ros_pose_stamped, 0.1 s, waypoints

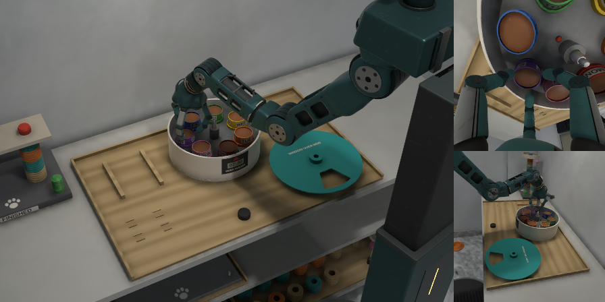R 626 118 121, 2 12 -99, -100 1 -2, 56, tips 0 -37 152, 31 18 152, -31 18 152. Base. Camera -566 960 1333, 57 -48 -67, -64 -77 0
pose: {position: {x: 0.6257, y: 0.1178, z: 0.1206}, orientation: {x: -0.701, y: 0.711, z: 0.034, w: 0.051}}
gripper: {position: 0.0557}
thumb: {thumb_x: 0.0000, thumb_y: -0.0371, thumb_z: 0.1523}
index: {index_x: 0.0311, index_y: 0.0179, index_z: 0.1524}
middle: {middle_x: -0.0307, middle_y: 0.0177, middle_z: 0.1521}
base: {forward: 0.0000, left: 0.0000, turn_left: 0.000}

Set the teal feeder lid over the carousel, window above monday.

pose: {position: {x: 0.6007, y: 0.0931, z: 0.1610}, orientation: {x: -0.677, y: 0.734, z: 0.033, w: 0.042}}
gripper: {position: 0.0605}
thumb: {thumb_x: 0.0000, thumb_y: -0.0383, thumb_z: 0.1523}
index: {index_x: 0.0337, index_y: 0.0187, index_z: 0.1524}
middle: {middle_x: -0.0325, middle_y: 0.0188, middle_z: 0.1521}
base: {forward: -0.0001, left: 0.0000, turn_left: 0.000}
